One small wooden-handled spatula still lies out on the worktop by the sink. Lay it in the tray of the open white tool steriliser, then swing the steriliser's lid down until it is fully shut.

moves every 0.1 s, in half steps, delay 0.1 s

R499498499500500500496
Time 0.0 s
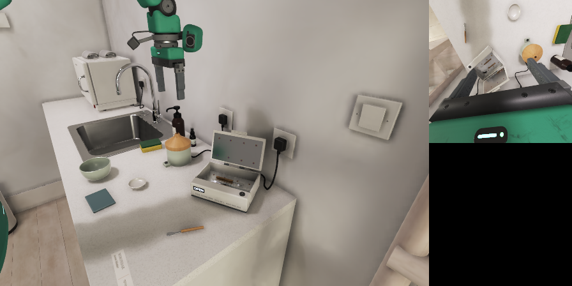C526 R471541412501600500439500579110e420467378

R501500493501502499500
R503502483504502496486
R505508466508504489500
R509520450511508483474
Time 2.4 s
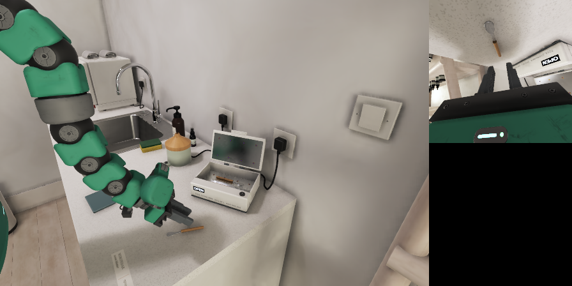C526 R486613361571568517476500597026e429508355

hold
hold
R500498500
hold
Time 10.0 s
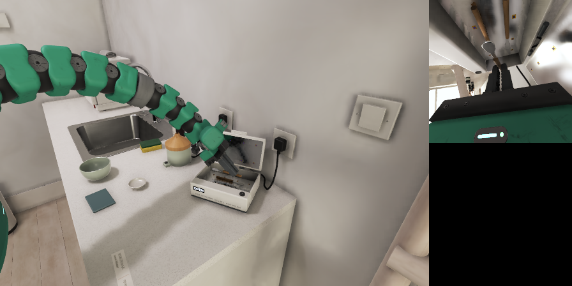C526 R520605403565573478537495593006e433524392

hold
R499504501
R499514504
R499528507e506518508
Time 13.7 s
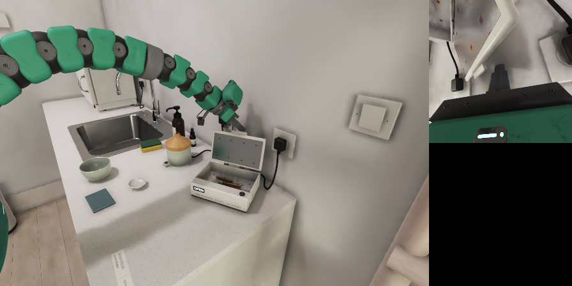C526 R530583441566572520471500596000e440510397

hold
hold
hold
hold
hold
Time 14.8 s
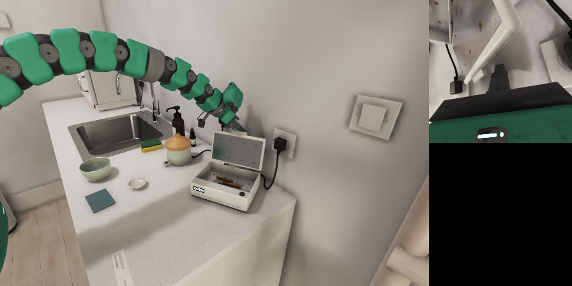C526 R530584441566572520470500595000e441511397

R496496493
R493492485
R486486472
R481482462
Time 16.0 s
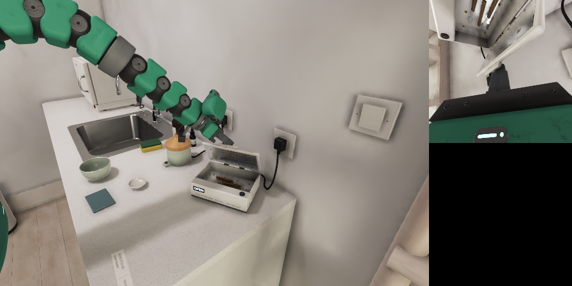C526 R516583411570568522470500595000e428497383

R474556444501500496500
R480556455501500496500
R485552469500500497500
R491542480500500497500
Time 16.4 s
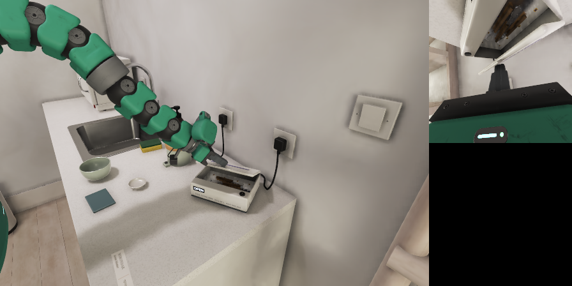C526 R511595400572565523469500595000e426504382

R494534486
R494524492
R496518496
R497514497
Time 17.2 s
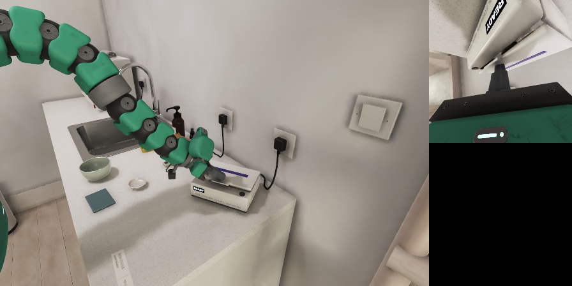C526 R510604398573564523470500595000e426512385

hold
R499502499
hold
R499502499
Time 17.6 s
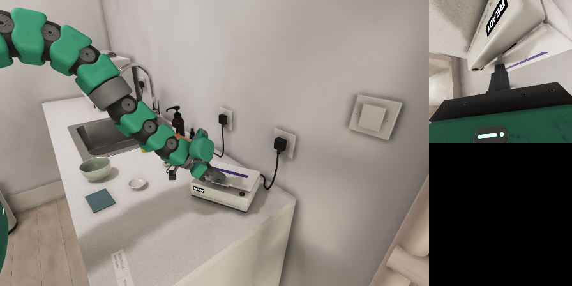C526 R510605398573565523470500595000e427513385

hold
hold
hold
R497490500
R493476499500500500534
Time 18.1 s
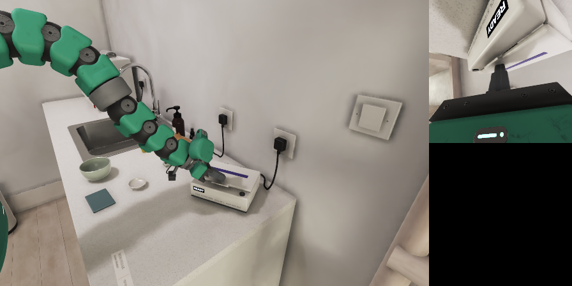C526 R510605397573564523470500595000e427514385

R484450496
R476430493500500500540
R466420492500500500540
R463422489500500500540
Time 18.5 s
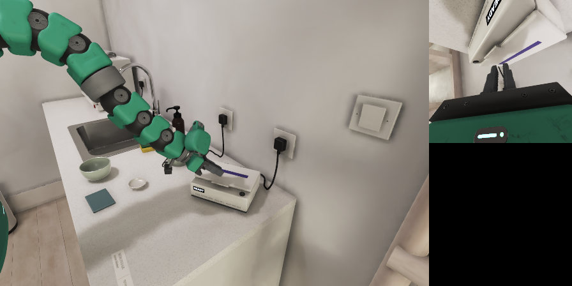C526 R507597397573564523470500595027e423505383

R469440489499500501540
R479458493500500500540
R490480499500500500530
R497492500
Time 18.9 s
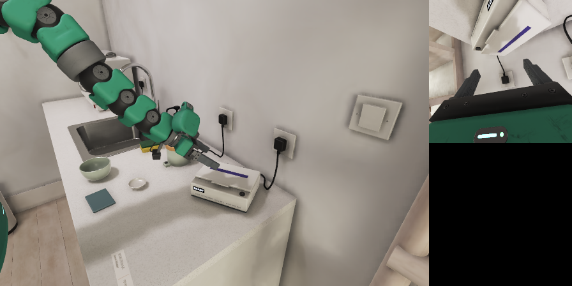C526 R501584394573564523470500595108e416494379

hold
hold
hold
hold
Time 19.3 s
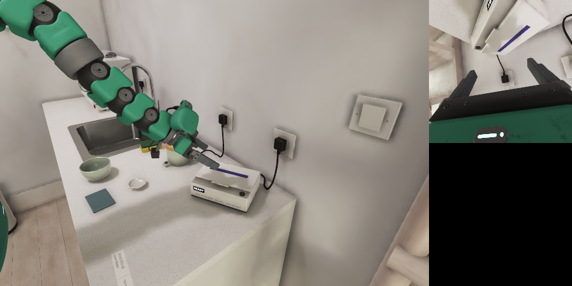C526 R500584395573564523470500595110e415493379

hold
hold
hold
hold
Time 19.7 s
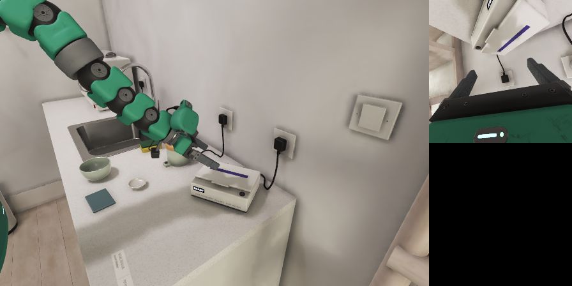C526 R500584395573564523470500595110e415493379

hold
hold
hold
hold
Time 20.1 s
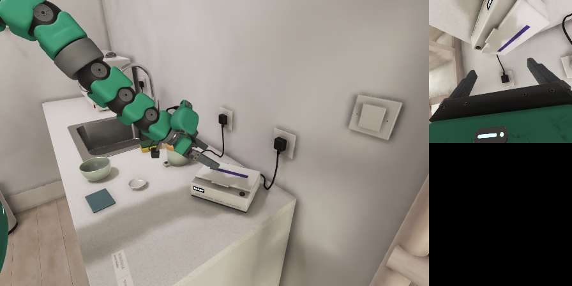C526 R501584395573564523470500595110e415493379

done
